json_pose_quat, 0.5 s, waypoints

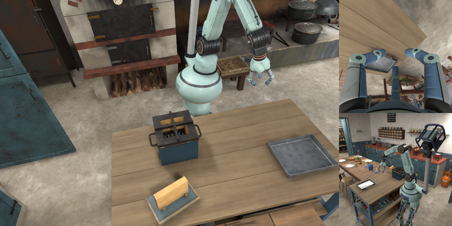R 137 -406 315, 27 4 -96, 96 11 27, 49, tips 0 -33 147, 29 16 147, -28 16 147. Base. Camera -434 -1235 1006, 7 72 -69, 98 -18 -8
{"arm": {"position": [0.137, -0.406, 0.315], "rotation": [0.088, 0.661, 0.738, 0.104], "gripper": 0.049, "thumb": [0.000, -0.033, 0.147], "index": [0.029, 0.016, 0.147], "middle": [-0.028, 0.016, 0.147]}, "base": [0.000, 0.000, 0.000]}

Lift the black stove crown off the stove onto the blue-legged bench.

{"arm": {"position": [-0.047, -0.466, 0.291], "rotation": [0.132, 0.781, 0.602, 0.103], "gripper": 0.050, "middle": [-0.029, 0.017, 0.147]}}
